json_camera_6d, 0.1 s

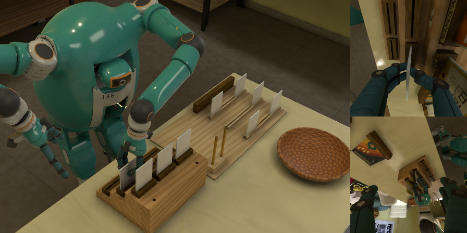R -318 107 1301, 41 60 68, -31 -61 73, 126, tips 0 -75 146, 12 74 147, -12 74 147. L -152 176 1516, -23 82 53, 76 49 -43, 0, tips 0 9 144, 12 -6 146, -12 -6 146. Base. Camera 2025, 5 -77 -64
{"right": {"position": [-0.318, 0.107, 1.301], "rotation": [-0.857, 0.511, 0.065, -0.311, -0.613, 0.726], "gripper": 0.126, "thumb": [0.000, -0.075, 0.146], "index": [0.012, 0.074, 0.147], "middle": [-0.012, 0.074, 0.147]}, "left": {"position": [-0.152, 0.176, 1.516], "rotation": [0.614, -0.303, 0.729, 0.756, 0.492, -0.432], "gripper": 0.000, "thumb": [0.000, 0.009, 0.144], "index": [0.012, -0.006, 0.146], "middle": [-0.012, -0.006, 0.146]}, "base": [0.000, 0.000, 0.000]}

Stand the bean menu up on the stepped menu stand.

{"right": {"position": [-0.318, 0.108, 1.301], "rotation": [-0.857, 0.511, 0.065, -0.311, -0.613, 0.726], "gripper": 0.126, "thumb": [0.000, -0.075, 0.146], "index": [0.012, 0.074, 0.147], "middle": [-0.012, 0.074, 0.147]}, "left": {"position": [-0.151, 0.183, 1.523], "rotation": [0.615, -0.306, 0.727, 0.755, 0.493, -0.432], "gripper": 0.000, "thumb": [0.000, -0.013, 0.131], "index": [0.012, 0.011, 0.137], "middle": [-0.012, 0.011, 0.137]}, "base": [0.000, 0.000, 0.000]}
